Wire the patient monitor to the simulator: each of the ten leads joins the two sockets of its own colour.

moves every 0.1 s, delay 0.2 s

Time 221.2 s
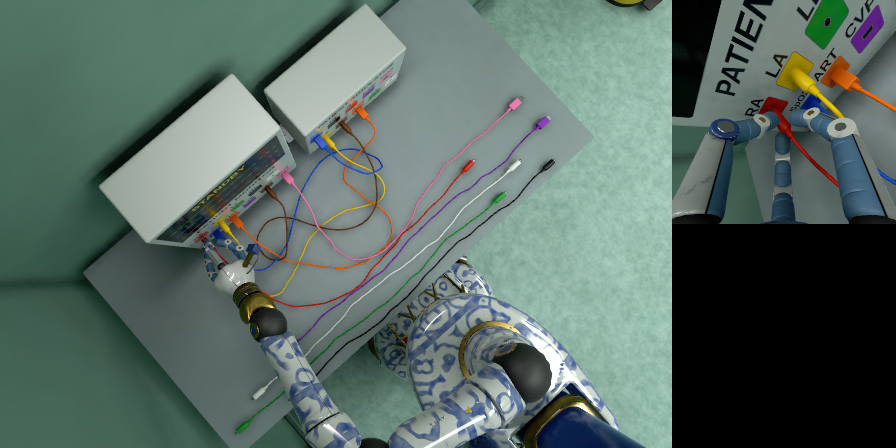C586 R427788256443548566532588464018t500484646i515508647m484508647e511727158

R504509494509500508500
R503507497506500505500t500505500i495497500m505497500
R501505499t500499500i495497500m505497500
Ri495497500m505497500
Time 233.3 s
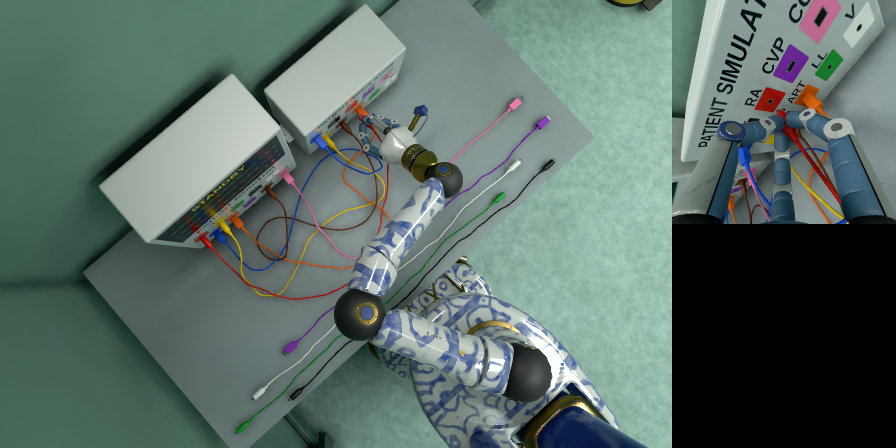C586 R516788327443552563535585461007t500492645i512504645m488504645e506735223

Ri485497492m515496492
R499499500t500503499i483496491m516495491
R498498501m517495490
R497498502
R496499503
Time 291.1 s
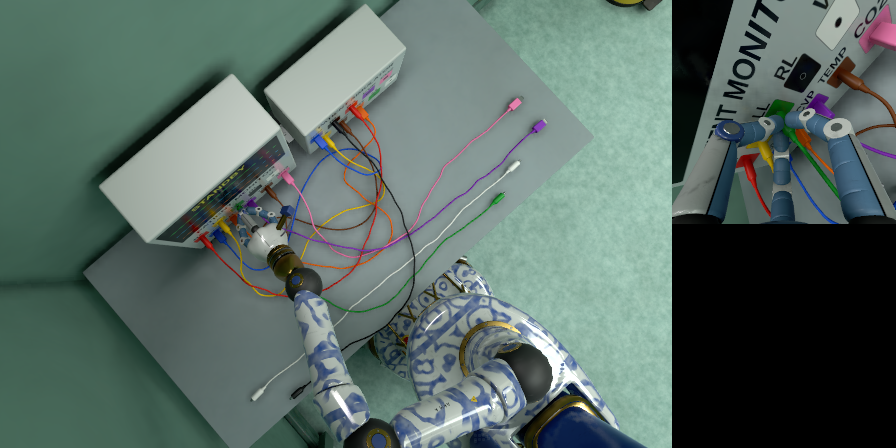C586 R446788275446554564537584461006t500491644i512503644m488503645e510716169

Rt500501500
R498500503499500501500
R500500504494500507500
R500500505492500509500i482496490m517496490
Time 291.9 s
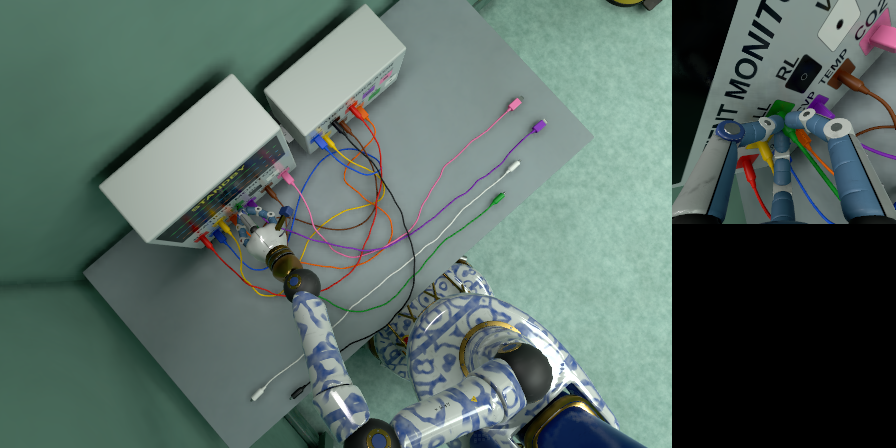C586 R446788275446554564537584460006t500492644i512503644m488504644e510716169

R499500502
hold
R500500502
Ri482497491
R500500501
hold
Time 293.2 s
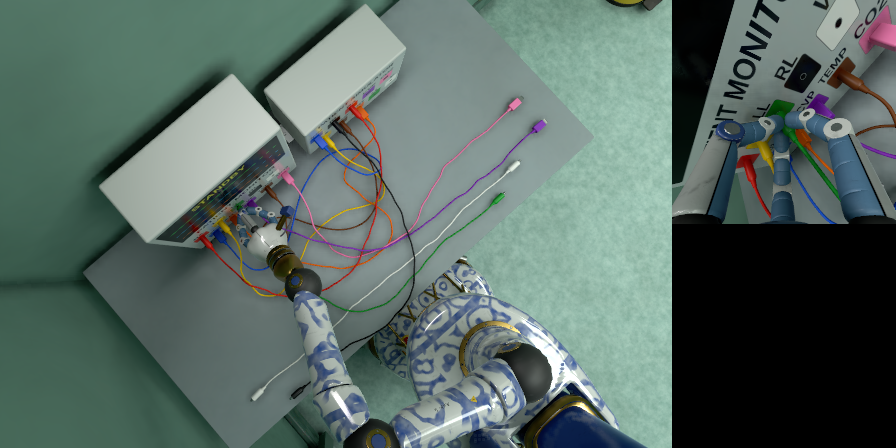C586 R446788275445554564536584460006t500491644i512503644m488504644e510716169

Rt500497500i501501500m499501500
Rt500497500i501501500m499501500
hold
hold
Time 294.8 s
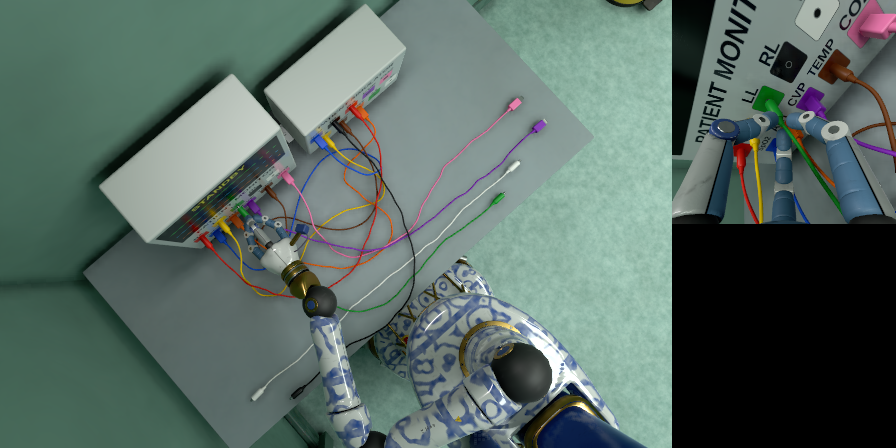C586 R449791271439531573520595476010t500484646i510505647m490506647e514764149

R498496503i498499499m506497499e500504501
R498497503i497498498m503499498
R497499504t500508496i488493492m512493492
R497500505t500516492i478487484m520488484
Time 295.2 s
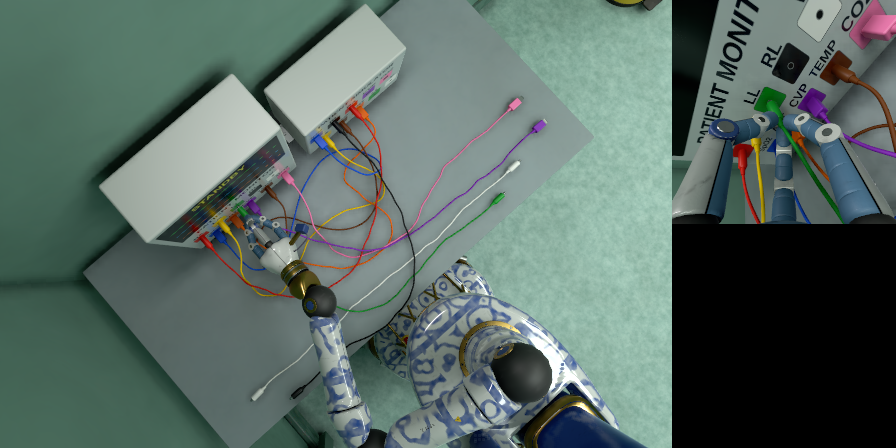C586 R449790272439531573520595476004t500484646i506504647m494504647e515766149

R497500506t500520489i473484478m526484478
R496500507
R495501508
R495502508
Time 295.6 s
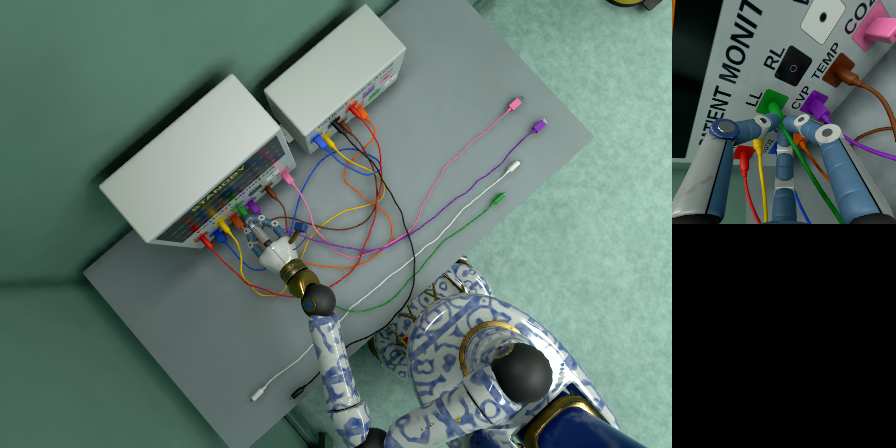C586 R448790272439530573520595477001t500487645i505504646m496504646e514766150

R494502508i474484479m525485479
hold
hold
hold
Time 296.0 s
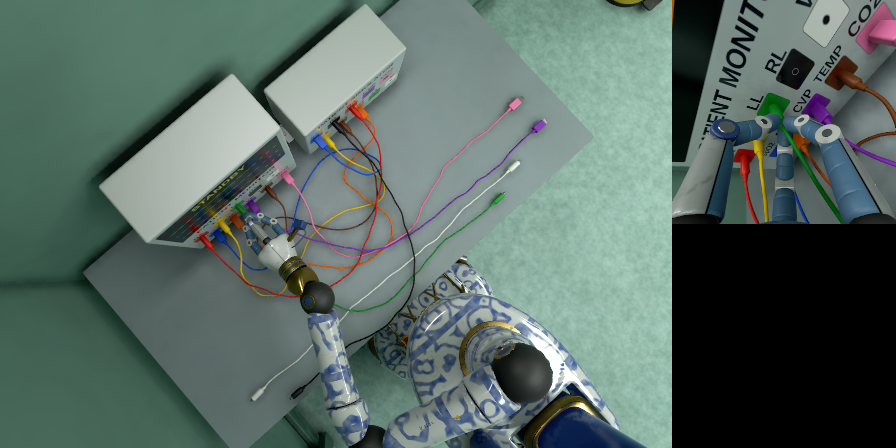C586 R448790274438530573519595477000t500488644i504504646m496504646e513766151

R498501504t500515492i478486482m522486482
R500500501t500509497i489492491m511492491
R501499501t500496501i507503499m493503499
R501498501t500492502i514506500m487506500
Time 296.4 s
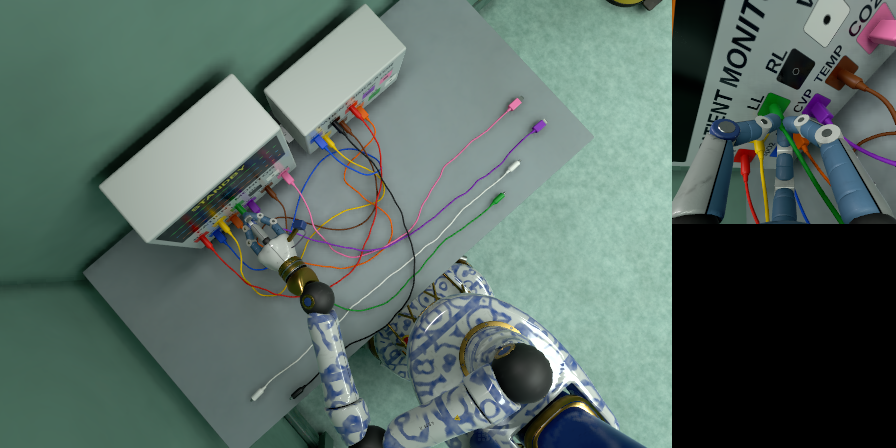C586 R448789273438530573519595477000t500487644i504504646m495504646e513766151

R501497500t500491502i515506501m485507501
R502497498t500492502
R505498495t500498501i504502501m496502501
R508498491t500501500
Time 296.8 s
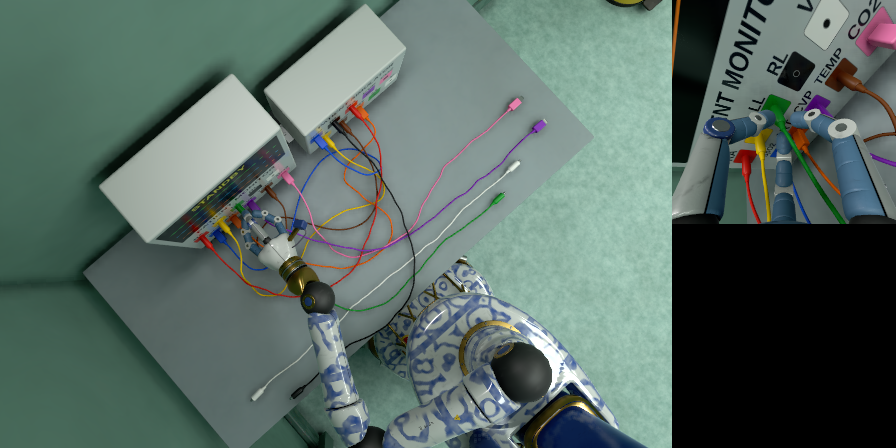C586 R448789273439531573520595476023t500479646i516509646m484510646e513764151

R513495484i499500500m501499500
R518493478498499498500
R518493475495496495500e510476480
R516495475491494491500e505461488
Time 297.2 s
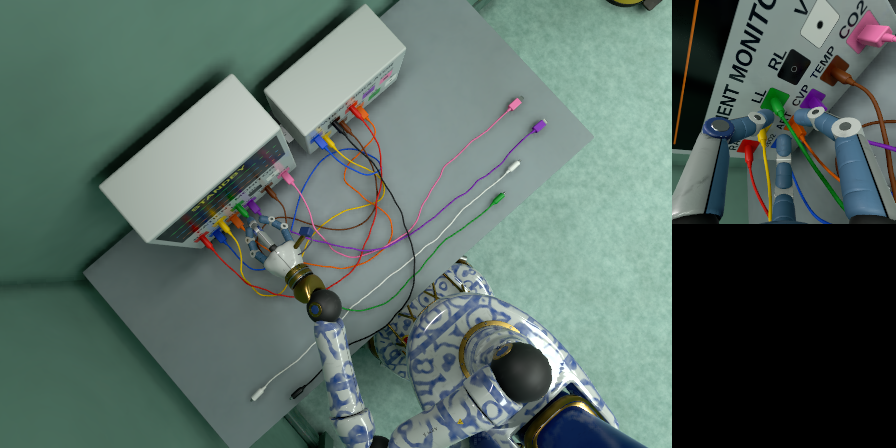C586 R452787268439531572520595476026t500479647i518510647m482511647e516763146

R511496478489492488500
R507497480488490488500
R507499478490488490500
R508501472493485492500
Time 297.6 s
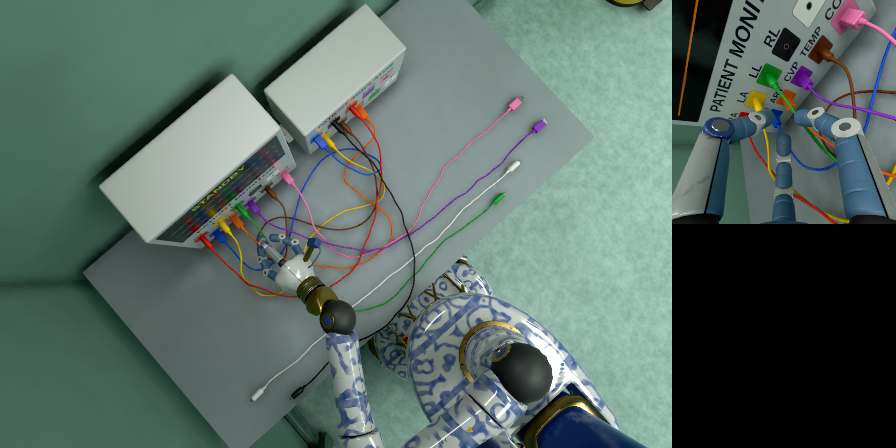C586 R458786258437547562535588467026t500479647i518511647m482510647e519749140

R509503467496483495500e507493492
R509504464498481498500e508504489
R507505464499480500500e506507492
R505505465500480500500e505506493
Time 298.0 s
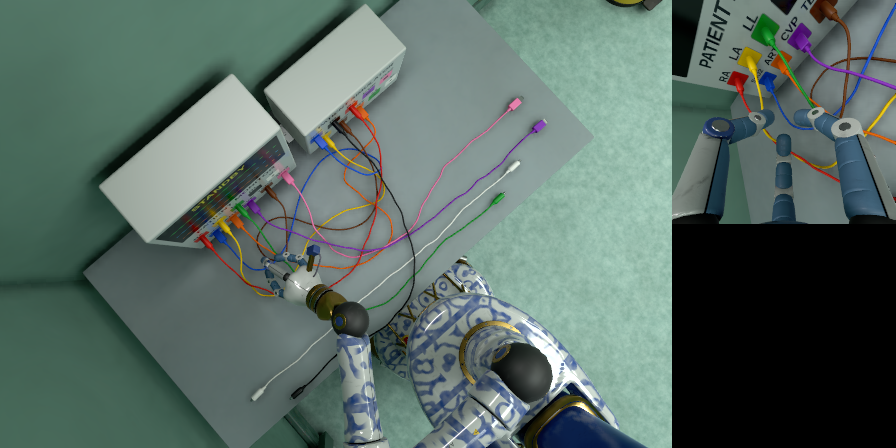C586 R461787245431558543550581469026t500479647i518511647m482510647e520739140

R502506466500480500500e503506496
R499505466500480500500e502504497
R498505467500480500500e500504500
R497505468500480500500e499504500
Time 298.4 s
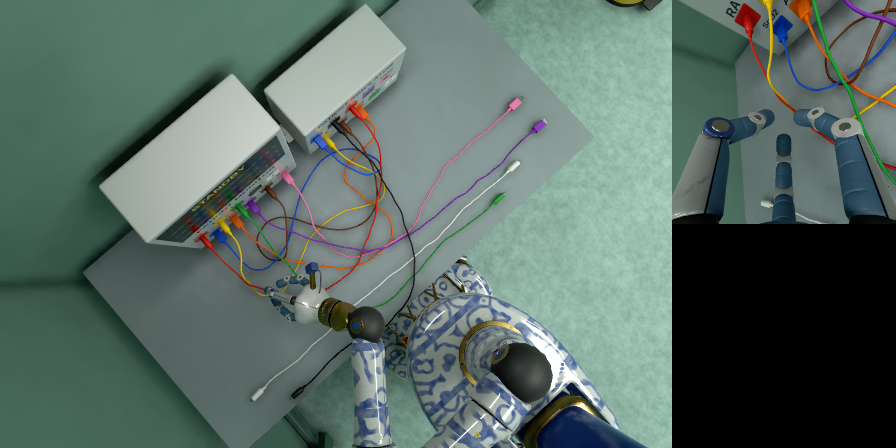C586 R463790230422559522556581484026t500479647i518511647m482510647e523742136

R498505469499480500500e497505502
R499505469499480500500e496505504
R502505470500480500500e497505502
R504506470500480500500e496496505
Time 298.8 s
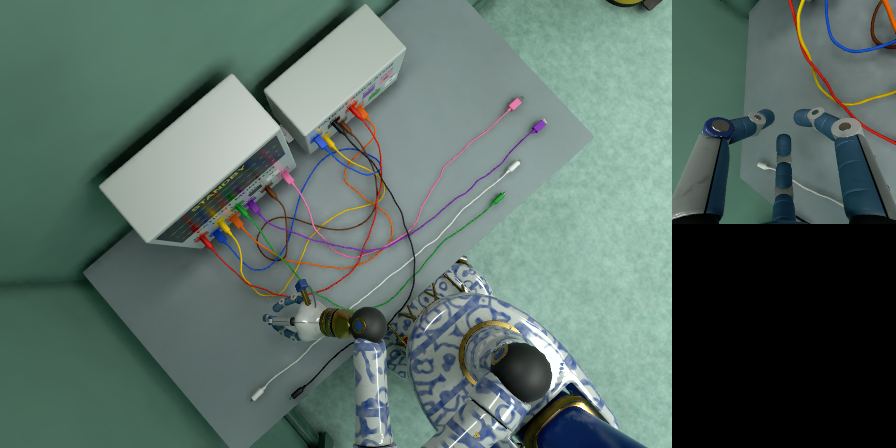C586 R462792215419559499559581500026t500479647i518511647m482510647e523743135

R507506470499480500500e495483508
R509505469499480501500e496474508
R514505467500480501500e499470508
R518505465500481500500e502470506
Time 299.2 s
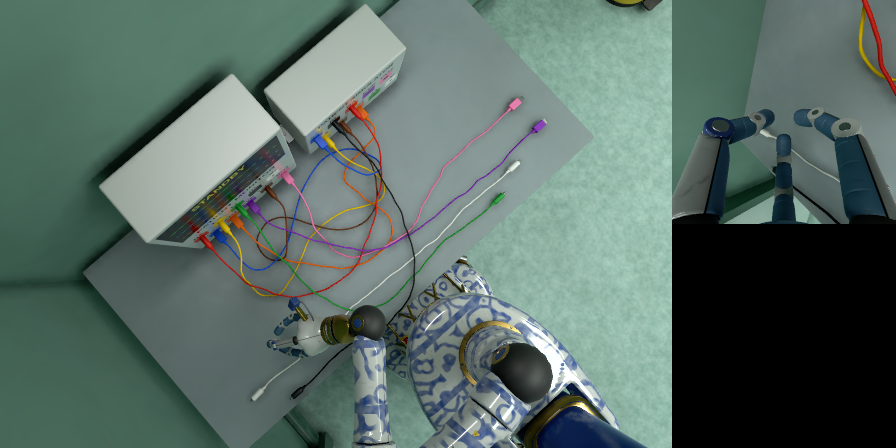C586 R464794202423559477556581517026t500479647i518511647m482510647e522741137

R520508463500481500500e504470505
R520512462500481500500e504468507
R518517465500485500500e503474509
R515520470500490499500e503481506
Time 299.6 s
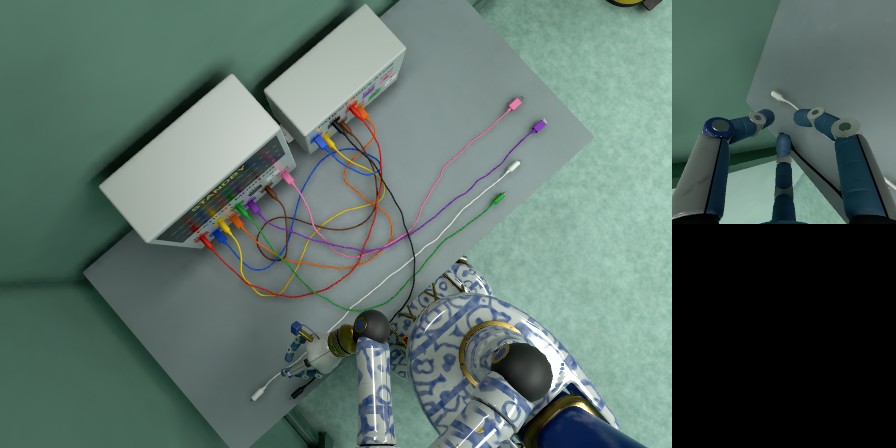C586 R472797186431558457549581531026t500479647i518511647m482510647e523729139

R512517477500494499500e503492501
R510513484500496499500
R506507493
hold
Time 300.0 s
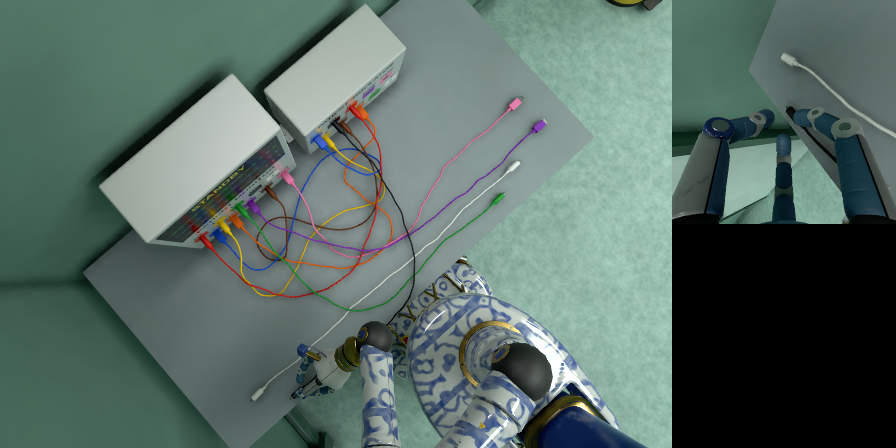C586 R478804174438559448545581538026t500479647i518511647m482510647e525721140

R500500500
hold
hold
R497503499
R494506497
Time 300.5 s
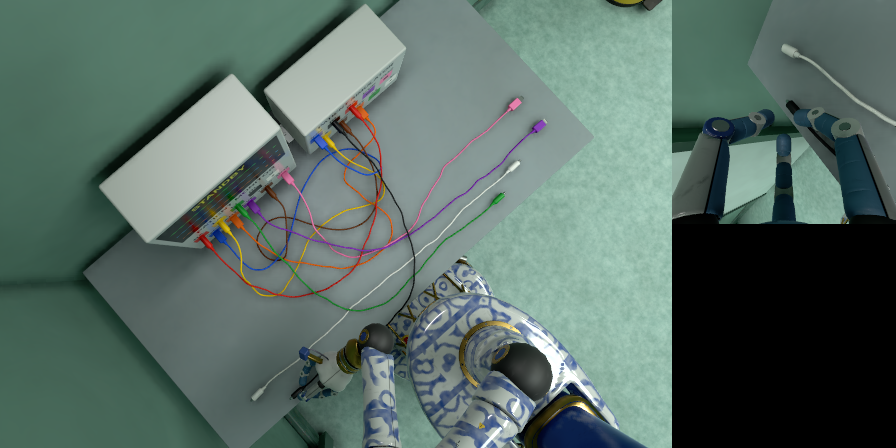C586 R479806173439559447545581538026t500479647i518511647m482510647e525721140

R491510496500501501500
R490512495
R492512496500501500500
R495511497e499509497
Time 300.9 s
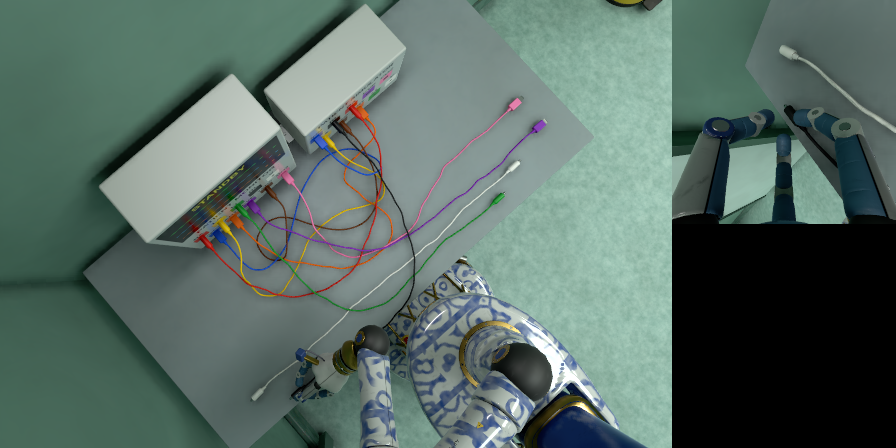C586 R476808172438559448545581538026t500479647i518511647m482510647e525723140

R498509498
R499507499t500503500i498499500m502499500
R500506500t500505500i496498500m507496500
R500508500t500505500m504499501
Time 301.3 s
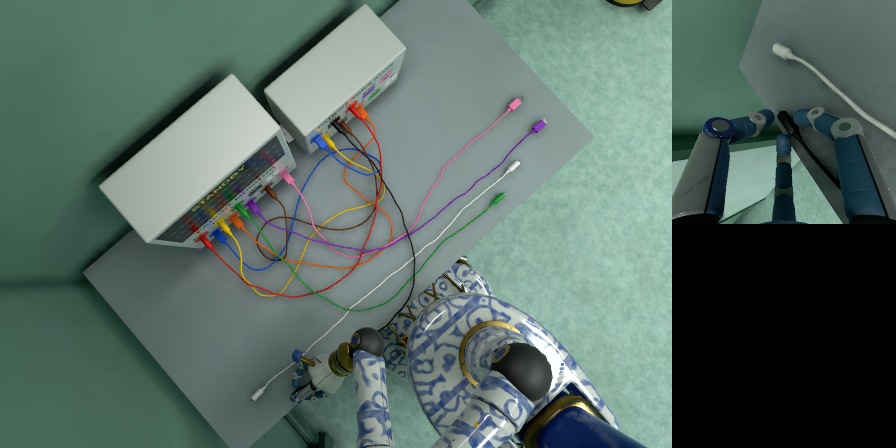C586 R474813170438559448545581538025t500479647i518509646m482509646e524726139

R500507499t500505500i496501501m505500501
R499506499t500505500i496502501m505502501
R499506499t500502500i500506501m502504501
Rt500503498i496504499m505504498
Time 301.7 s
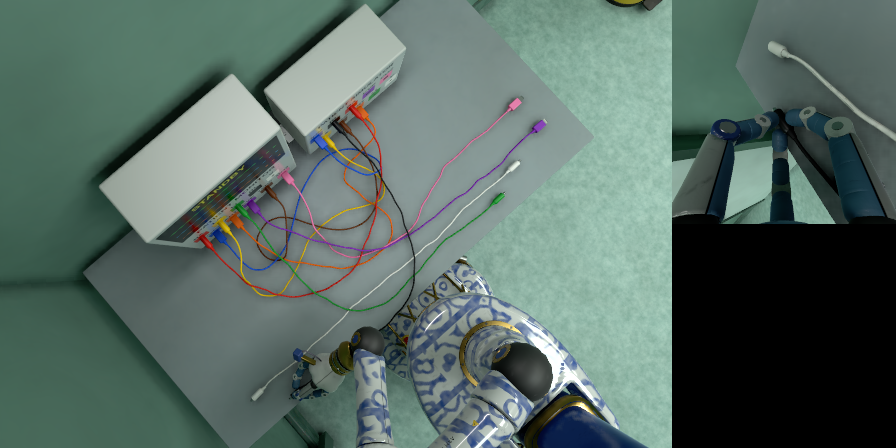C586 R474815170437558448545581537012t500486647i514502645m487502646e523728139

R499506499t500506496i492503497m508502496
Rt500509495i490502496m511501495
R500502499t500508496i490503497
R500498499i491503498m510502497
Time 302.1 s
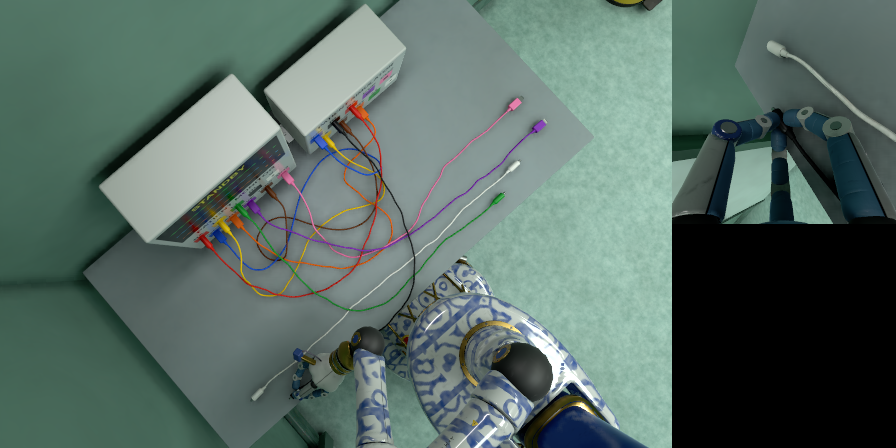C586 R474815170437558448545581537010t500486646i513500644m488500645e523728140

R500493499e503496499
R500490500i490501496m510499496e504494497
R500488500t500502499i489497494m511497494e504492499
R500488500e504491499
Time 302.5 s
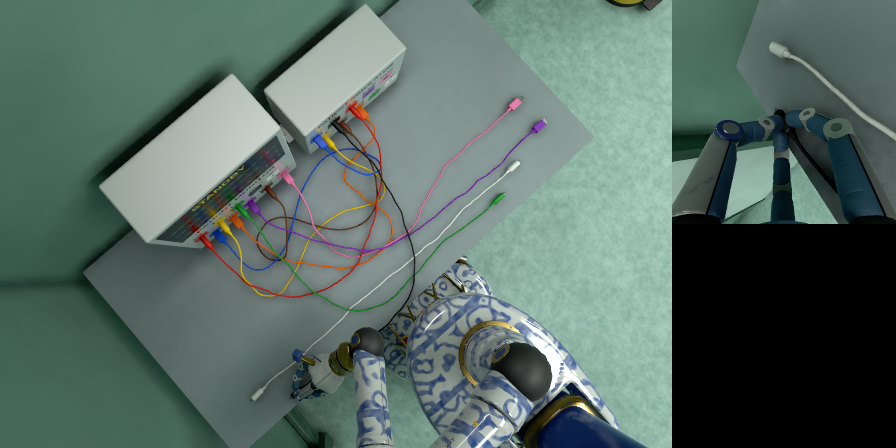C586 R474813170438559448545581538007t500491644i513504645m488503645e523727139

R500492500
Rt500501500i489498495
hold
Rm512497494
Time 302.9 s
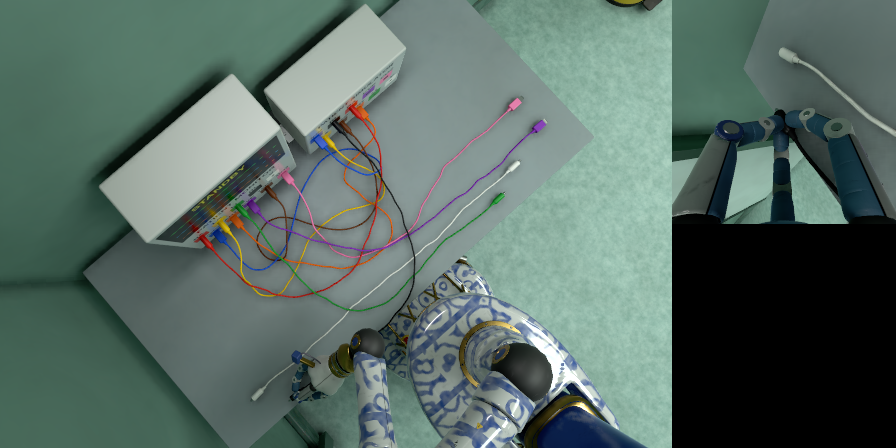C586 R474810170438559448545581538007t500491644i513503645m488503645e525724139

R500499500
R499495502t500501500
R497488504500501500500
R494478506500502500500t500500499
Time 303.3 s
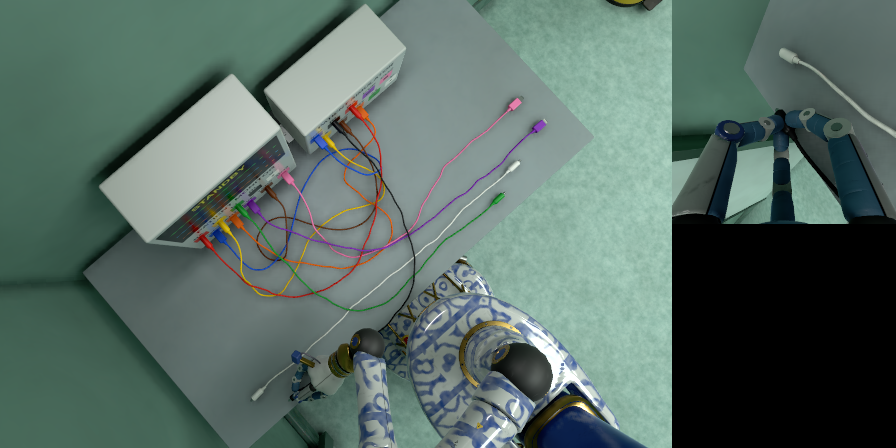C586 R474809170438559448545581538007t500491644i513503645m488503645e525724139

R491469510500503500500t500500499e509478503
R489464519500505500500i488498494e508477506
R488462529500509500500t500500501e506476510
R489470541500513501500e499481514
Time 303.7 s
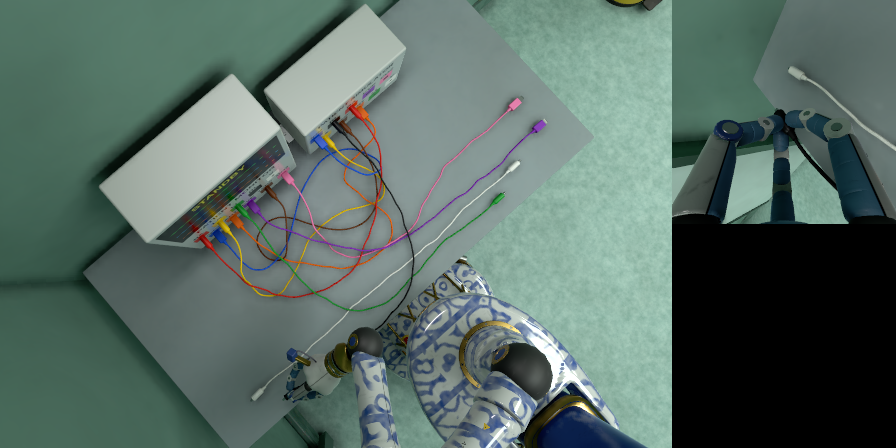C586 R471799174436559450546581536007t500491644i513503645m488503645e527717140

R491480548500515501500m512498494e492490517
R492487552500517501500e489495518
R494488553500518500500e489496518
R495488553500518500500e490496517
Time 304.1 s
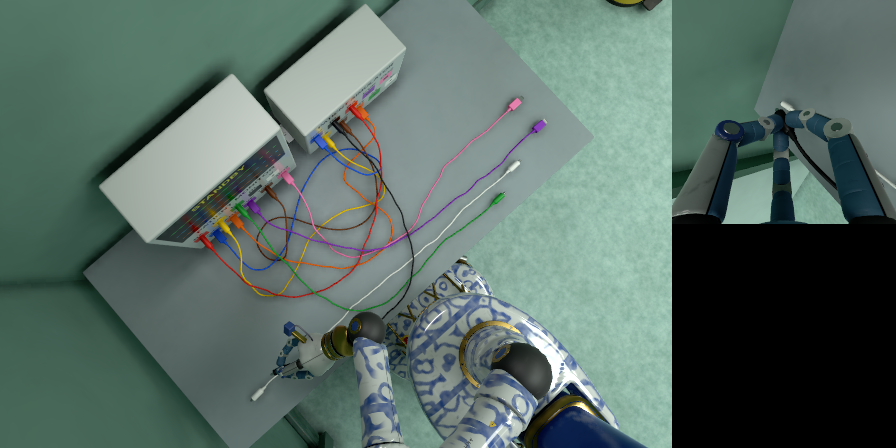C586 R466788192427558463552581526007t500490645i513503645m488503645e527709146

R494488552500518501500m513498494e491497517
R494489552500518501500e492497516
R494488552500518501500e492498515
R495490549500518500500e493499512
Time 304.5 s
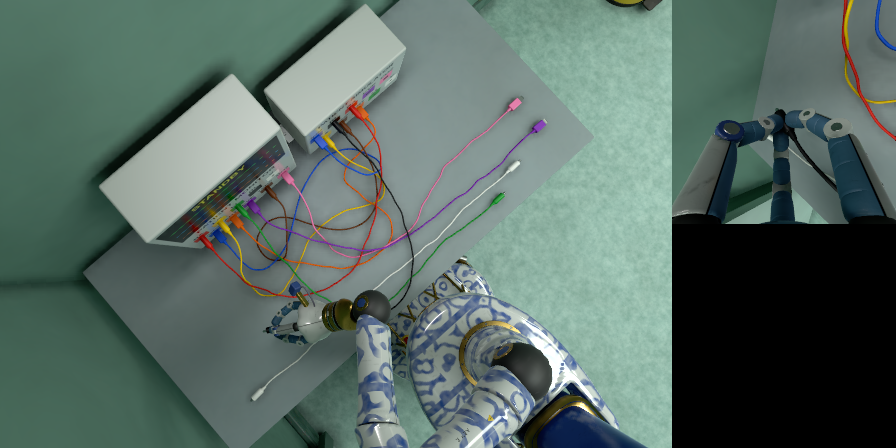C586 R464783214420557483556582512007t500490645i513503645m488503645e522708153

R497493546501519500500e495501507
R500496540501520501500e498502502
R502499535501520501500e499504498
R503500532500520501500e499505496
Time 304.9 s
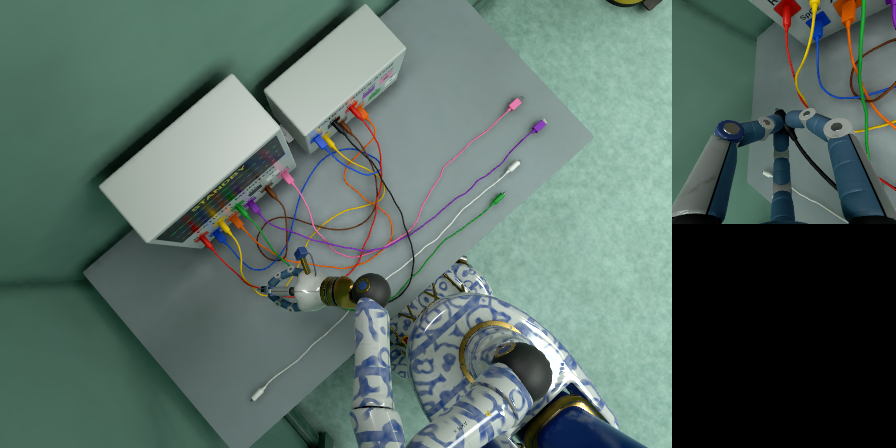C586 R462780235418557504557582497007t500490645i513503645m488503645e519707159

R502500532501520500500
R502500532501520500500
R502501532501520501500
R502501532500520501500
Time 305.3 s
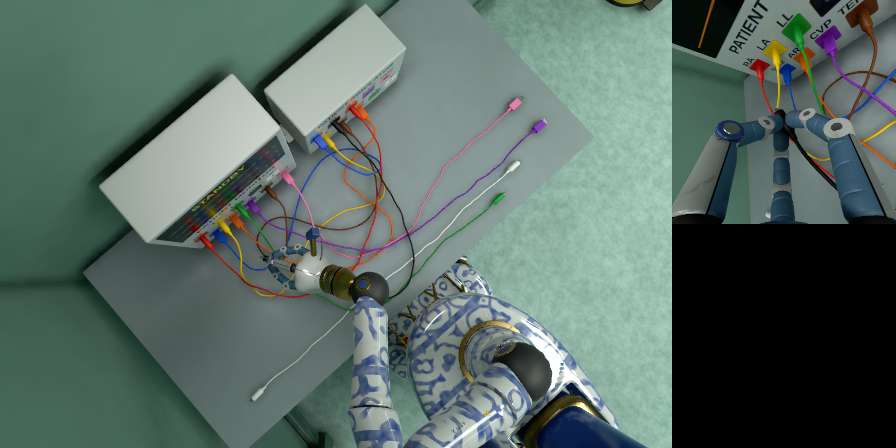C586 R463779250422556527553583482007t500490645i513503645m488503645e518709159

R502501532500520500500e495507500
R501502534501520500500
R499506534501519500500m513498493
R494514530500514500500
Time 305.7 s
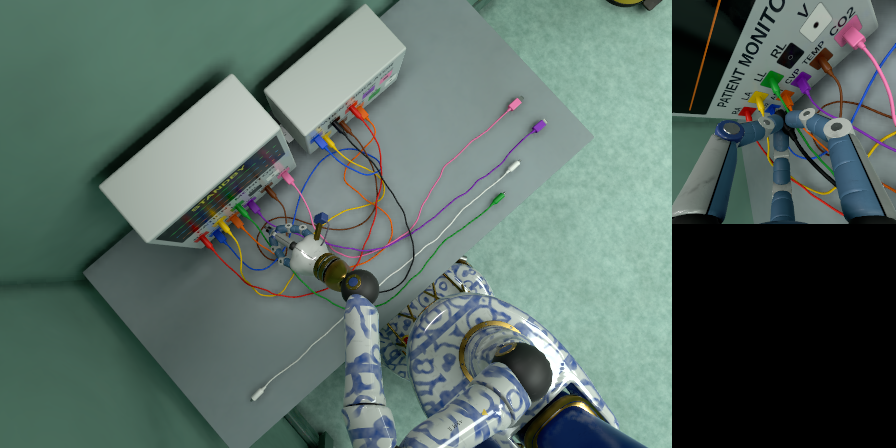C586 R465780265432556548545583468007t500490645i513503645m488503645e517711160

R490520524500508500500i487499494
R489519517i488499494m513498494
R491515511
R495508504
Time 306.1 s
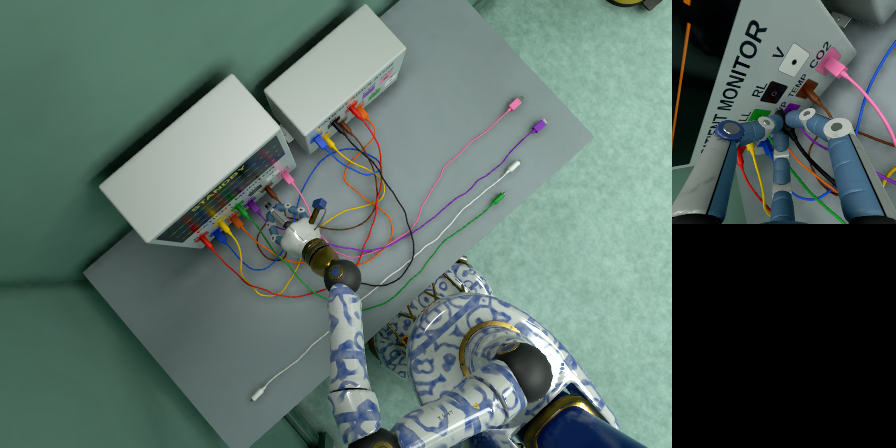C586 R462786277442555559539583461007t500490645i513503645m488503645e512716165

Ri487498494
R500500499
hold
R500500500500501500500i485497492m516496491
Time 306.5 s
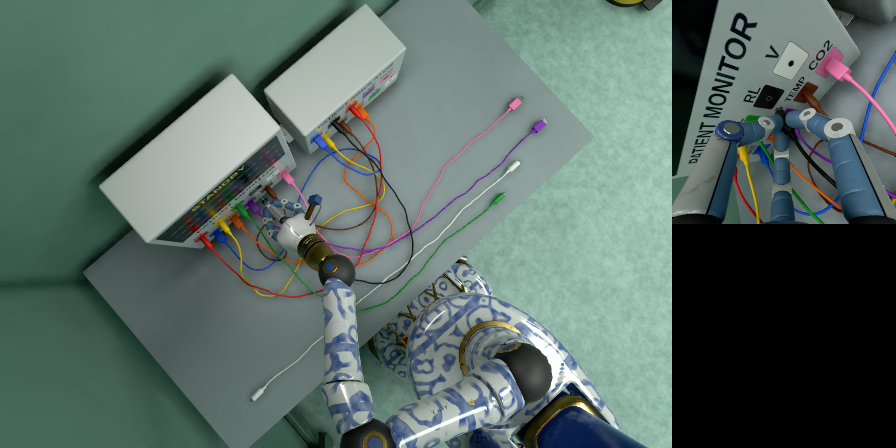C586 R460788279442555559539583461007t500490645i513504645m488503645e509720168

R499499501t500502499i483496491m518496490
R497499502500501499500
R496499503
R496499504
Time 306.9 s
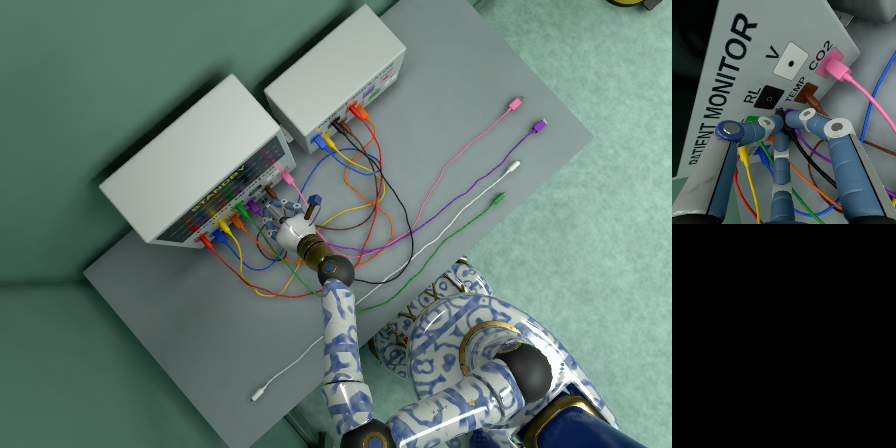C586 R460788279442555560539583460007t500491645i512503644m489503645e509720168

R496499504
R497500505
R497500504e498503503
R497500504e498503503
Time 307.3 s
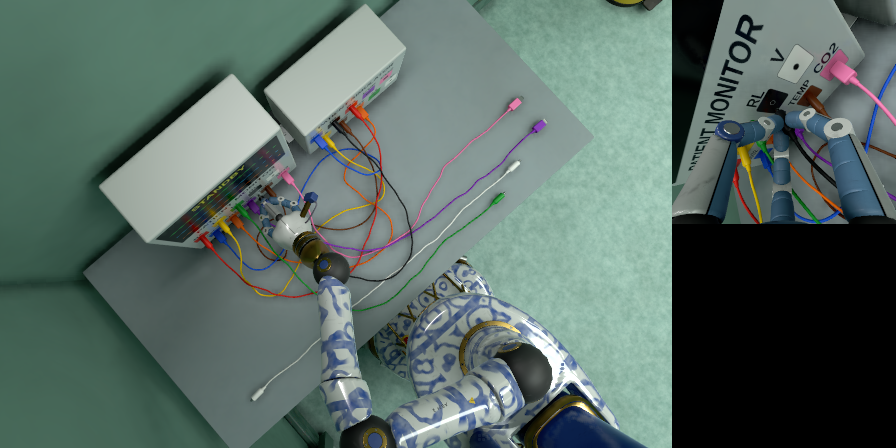C586 R458788280443556560539583460007t500491644i512503644m489503645e509719170

R496499504e499501503
R497499505m518496490e499500504
R498498504i483496490e499500505
R498498503
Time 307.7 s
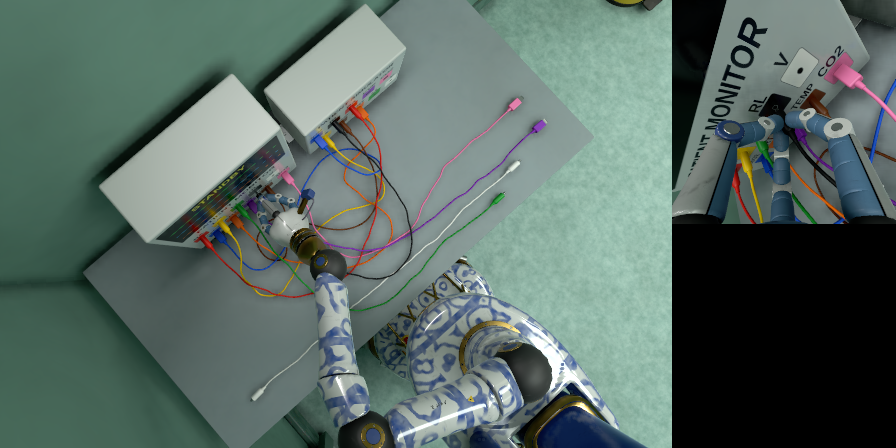C586 R457788282443556560539583460007t500491644i512503644m489503645e508720171

R497499503i483496491
R497500504
hold
hold
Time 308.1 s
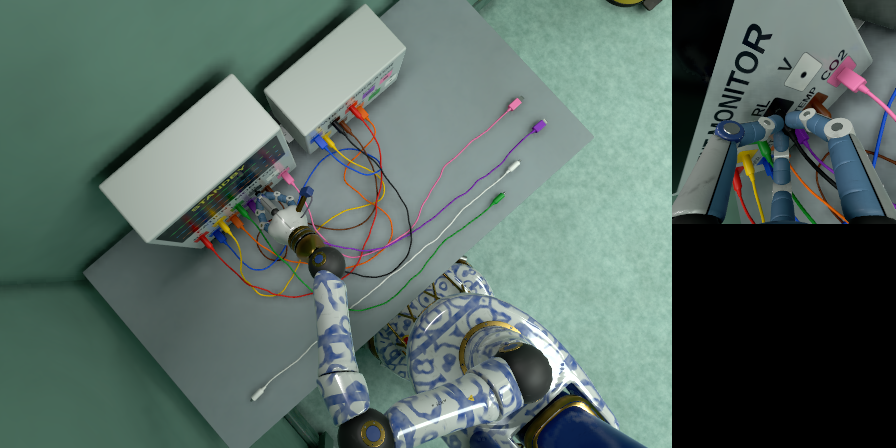C586 R456788283443556560539583460006t500491644i512503644m489503645e508720173

hold
R498501503498501502500
R499500503495501505500
R500500504493500508500
R500501504492500509500
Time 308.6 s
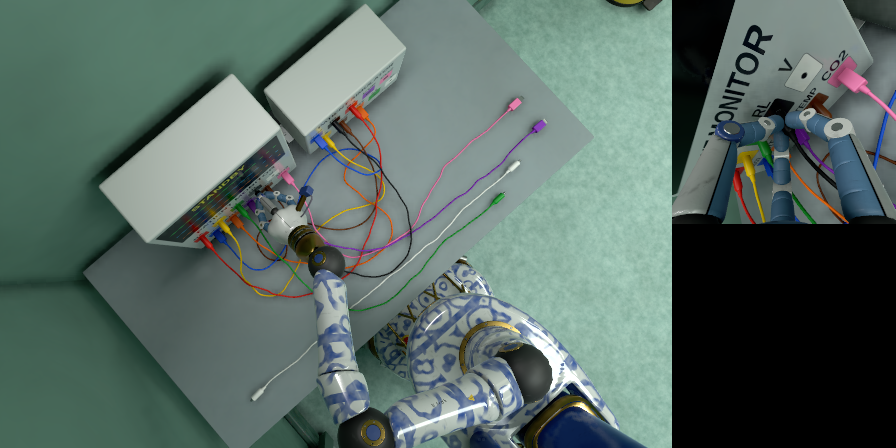C586 R456788284443556560538583459006t500491644i512503644m489503645e508719173

R499501503496500506500
R498500503502500499500
R497500502506500493500
R497500501508500491500
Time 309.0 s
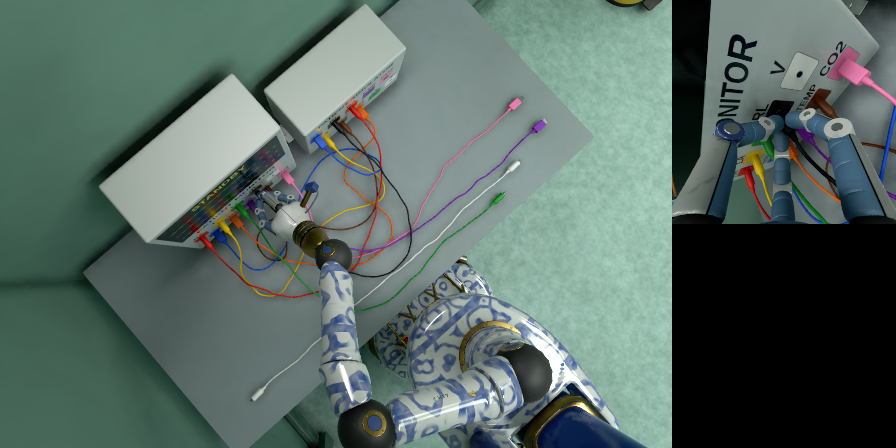C586 R456788284437555555530582452006t500491644i512503644m489503645e508717177

R497501501508500491500i483496491
R496501501508500491500
R496501502508500491500
R496501501508500491500
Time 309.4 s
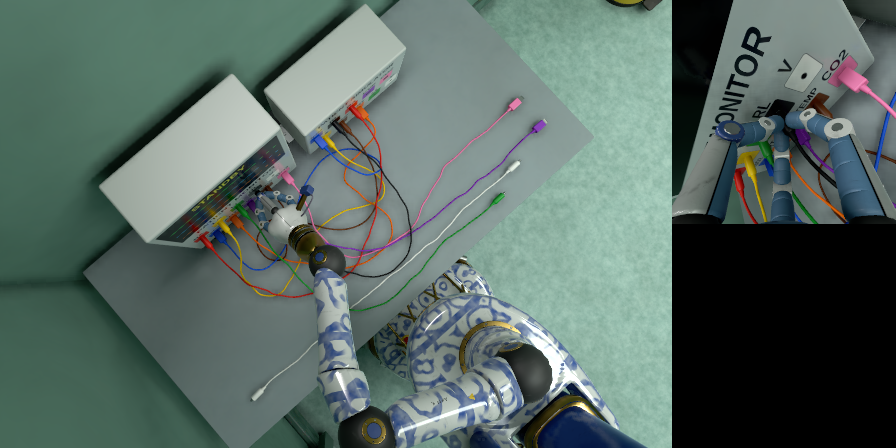C586 R456788284443556560539583460006t500492644i512504644m489503645e508719174

hold
R499501503499500502500
R499500504494500507500
R500500504493500509500
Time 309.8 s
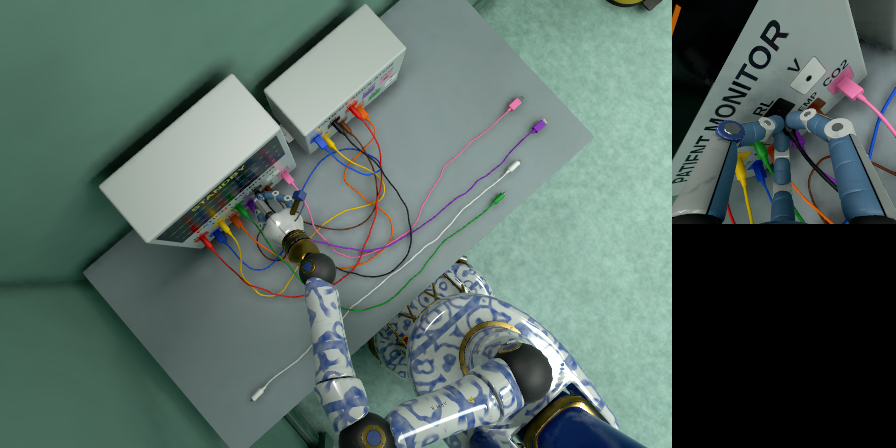C586 R455788284449556565548581468006t500492644i512504644m489503645e508720171

R500500504494500507500
R499501503
hold
hold
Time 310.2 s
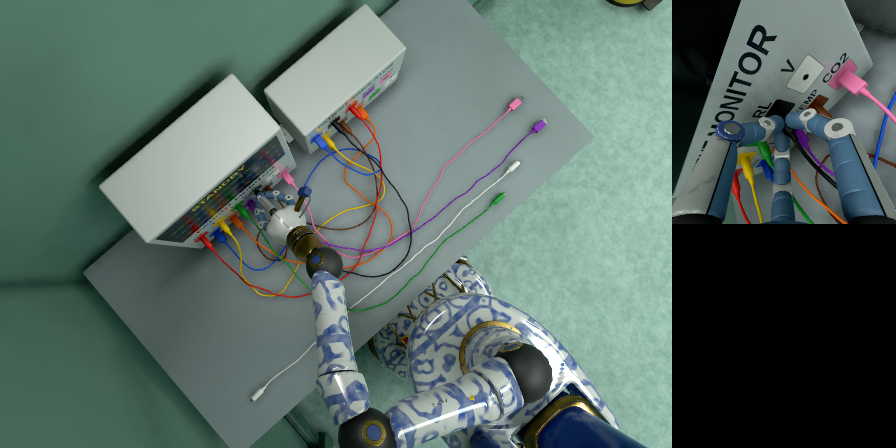C586 R456787284444556561540583461006t500492644i512504644m489504645e508718173

hold
R499500502
R499500501
R500501501
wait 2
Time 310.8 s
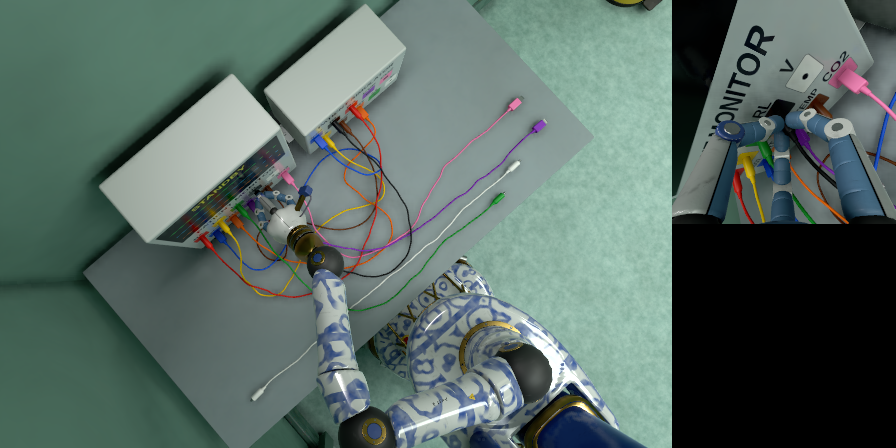C586 R456788284443556560539583460006t500492644i512504644m489504645e508718174

hold
R500500500
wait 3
Ri484496491
Rt500501500i484497492m517496491
Rt500501500i490498496m510498495
Rt500501500i498500499m502500499
Rt500499500i501500500m499500500
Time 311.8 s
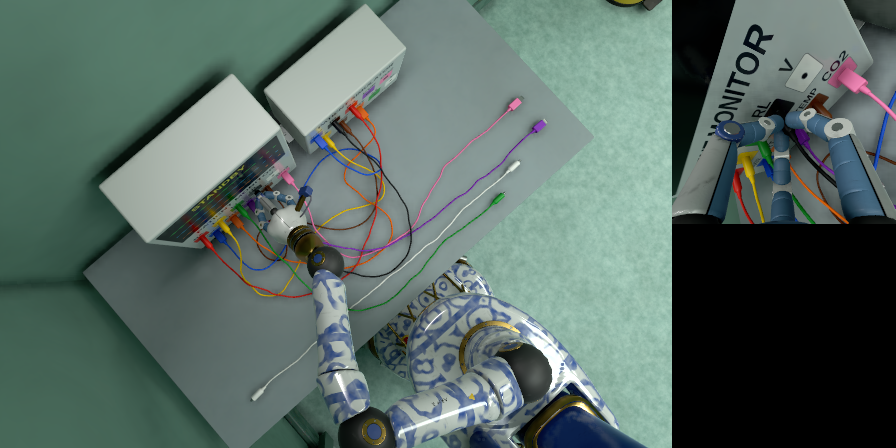C586 R456788284443556561539583460006t500491644i512504644m488503645e508718173

Rt500498500i501501500m499501500
Rt500497500i501501500m499501500
Rt500497500i501501500
Rm499501500
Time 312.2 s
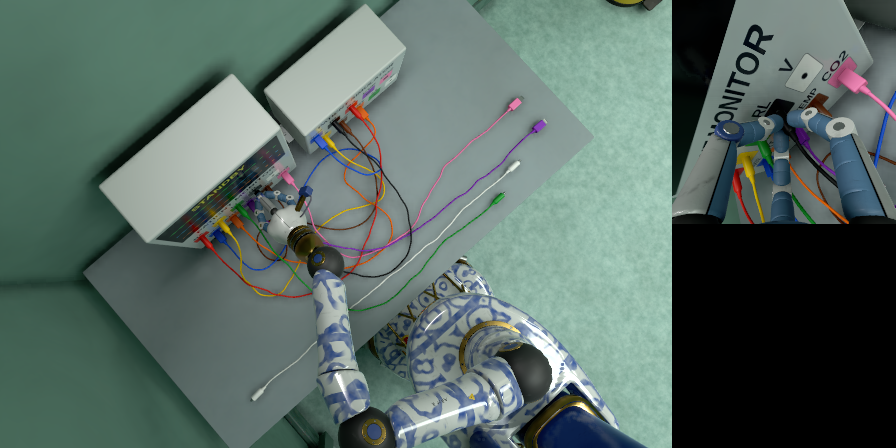C586 R456788284443556561539583460010t500490645i514505645m486504645e508718173

hold
R501501499501500502500
R503502496505502506500t500498500i499501500m500501500
R505504493509503509500t500497501i499502501m500502501e495547470
R507507492510503510500e497573462
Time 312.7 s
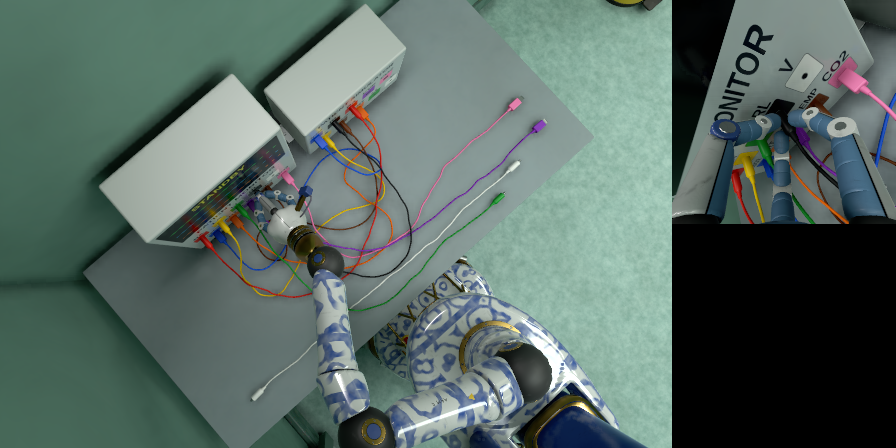C586 R456788284443555561539583461013t500488644i515505645m485505645e508719173

R507510493510503509500t500501502i498501502m503501501
R505511494509503508500i497500501m504499500e518622468
R503509494507502507500t500498500i496499500m504499500e526615481
R500506495t500499499i495498500m504498500e520568494
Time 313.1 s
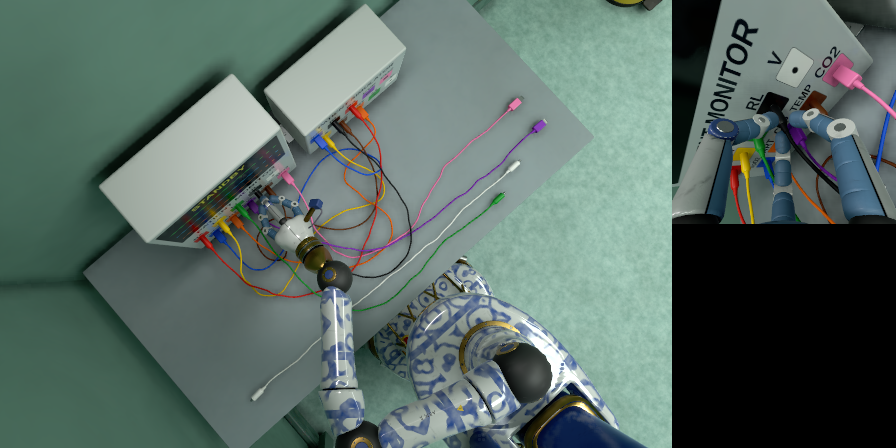C586 R459790281440540570526592470016t500485646i514507646m486507646e507745159

Ri496497500m504498500e509525500
Ri496497500m504498500
R499498501i495497500m504498500
R498497502i495497500m504498500
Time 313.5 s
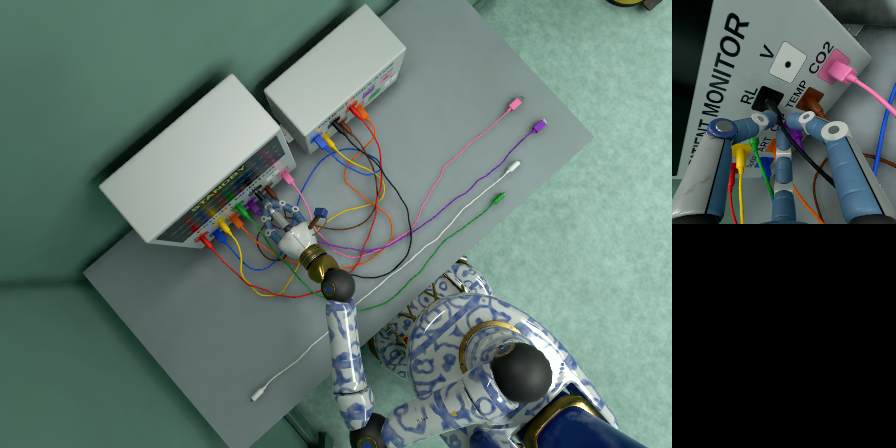C586 R459791280439531573519595476011t500482647i509506647m490505647e514775154

R498496502t500502499i497498498m503498498
R498498503t500505498i493496494m507496495
R497499504t500507498i492495494m508496495
R497500505i491495495m508495495
